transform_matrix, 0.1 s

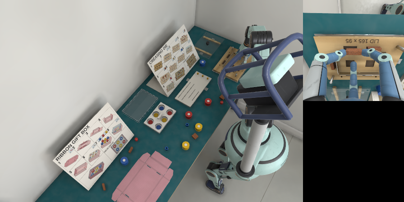R 258 -556 53, 0 1 -100, 49 87 1, 37, tips 0 -29 146, 26 15 146, -17 10 144. Base. Camera -24 741 1443, 37 -39 -84, -80 -59 -8
matrix: -0.871 0.491 0.001 0.258 0.491 0.871 0.010 -0.556 0.004 0.009 -1.000 0.053; gripper: 0.037; thumb: 0.000 -0.029 0.146; index: 0.026 0.015 0.146; middle: -0.017 0.010 0.144
base: 0.000 0.000 0.000

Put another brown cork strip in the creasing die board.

matrix: -0.868 0.496 -0.003 0.256 0.496 0.868 -0.001 -0.563 0.002 -0.002 -1.000 0.047; gripper: 0.021; thumb: 0.000 -0.021 0.144; index: 0.020 0.006 0.143
